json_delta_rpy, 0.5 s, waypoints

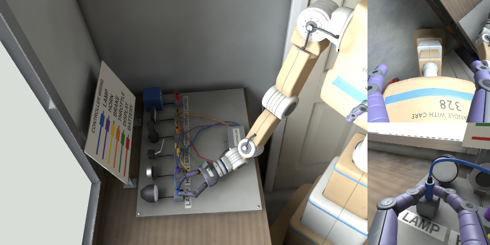R 468 -483 924, 89 -43 -16, -44 -90 -1, 7, tips 0 -11 145, 0 12 146. L 283 -1 1446, 0 0 -100, 0 -100 0, 126, tips 0 75 146, 0 -74 147. Base. Camera 851 -1 2090, -42 -45 -79, -63 77 -10

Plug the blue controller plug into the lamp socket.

{"right": {"position": {"x": -0.5, "y": -0.3, "z": -4.4}, "rotation": {"roll": -0.5, "pitch": 0.6, "yaw": -0.1}, "grip": 0.00, "thumb": {"thumb_x": 0.0, "thumb_y": 23.9, "thumb_z": -13.8}, "index": {"index_x": 0.0, "index_y": -36.1, "index_z": -22.3}}, "left": {"position": {"x": 0.4, "y": -0.5, "z": 0.0}, "rotation": {"roll": 0.1, "pitch": 0.0, "yaw": 0.0}}, "base": {"forward": 0.1, "left": -0.4, "turn_left": 0.0}}
